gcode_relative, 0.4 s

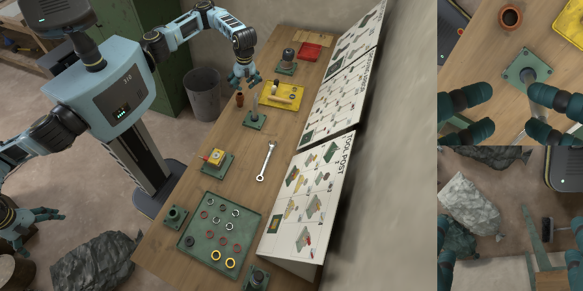R 122 -481 1018, 0 0 -100, 0 100 0, 112, tips 19 -66 131, 19 66 131, -19 66 131, -19 -66 131. L 391 359 1043, 0 -1 -100, 73 68 -1, 26, tips 19 21 109, 19 -22 109, -19 -21 109, -19 21 109. Base. Camera 756 -309 1741, -36 44 -83, 84 53 -9

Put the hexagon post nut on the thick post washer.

T2 G91 G1 X-0.3 Y7.5 Z-16.7 A0.1 B0.2 C7.0 S26.6
